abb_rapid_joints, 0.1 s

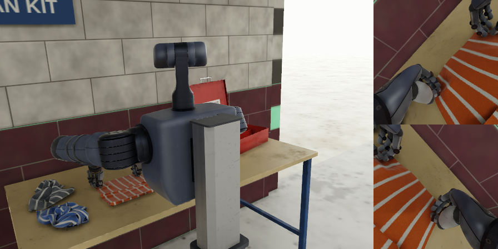R joints 63 24 -80 64 41 -43 40, 703 -122 14, 9 -1 -100, 97 23 8, 5, tips 16 41 122, 21 59 125, 4 63 125, -13 59 122, -28 61 109. L joints 81 17 -118 60 57 -28 58, 708 92 13, 8 -1 -100, -96 27 -8, 0, tips 16 -43 121, 21 -54 123, 4 -59 124, -13 -56 122, -28 -58 110. Torso joints 730. Base. Camera -733 539 697, 79 -56 -25, -58 -81 -4
T_ROB_R: MoveAbsJ [62.5,23.8,-79.6,63.8,40.5,-43.4,40.4], vmax, fine, tool0;
T_ROB_R: g_MoveTo 5.5;
T_ROB_R: Set_thumb [15.7,40.6,122.2];
T_ROB_R: Set_index [21.0,59.4,124.8];
T_ROB_R: Set_middle [4.2,62.8,125.1];
T_ROB_R: Set_ring [-12.6,59.1,121.6];
T_ROB_R: Set_little [-27.5,61.1,109.0];
T_ROB_L: MoveAbsJ [81.3,16.8,-117.9,59.7,56.9,-27.7,58.4], vmax, fine, tool0;
T_ROB_L: g_MoveTo 0.0;
T_ROB_L: Set_thumb [16.0,-43.3,121.2];
T_ROB_L: Set_index [20.9,-54.4,123.4];
T_ROB_L: Set_middle [4.1,-59.0,124.0];
T_ROB_L: Set_ring [-12.5,-56.0,121.8];
T_ROB_L: Set_little [-27.9,-57.9,109.6];
Set_torso [730.0];
Set_base [0.0,0.0,0.0];

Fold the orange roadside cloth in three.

T_ROB_R: MoveAbsJ [62.3,23.4,-79.7,62.9,40.6,-42.9,40.0], vmax, fine, tool0;
T_ROB_R: g_MoveTo 0.0;
T_ROB_R: Set_thumb [15.8,46.1,119.8];
T_ROB_R: Set_index [21.0,54.2,122.5];
T_ROB_R: Set_middle [4.2,60.4,123.7];
T_ROB_R: Set_ring [-12.6,56.5,121.6];
T_ROB_R: Set_little [-27.5,58.6,109.0];
T_ROB_L: MoveAbsJ [80.8,16.4,-118.1,58.7,57.4,-27.3,57.8], vmax, fine, tool0;
T_ROB_L: g_MoveTo 2.0;
T_ROB_L: Set_thumb [16.0,-39.3,122.2];
T_ROB_L: Set_index [20.9,-55.4,124.3];
T_ROB_L: Set_middle [4.1,-59.0,125.0];
T_ROB_L: Set_ring [-12.5,-54.5,121.8];
T_ROB_L: Set_little [-27.9,-56.5,109.5];
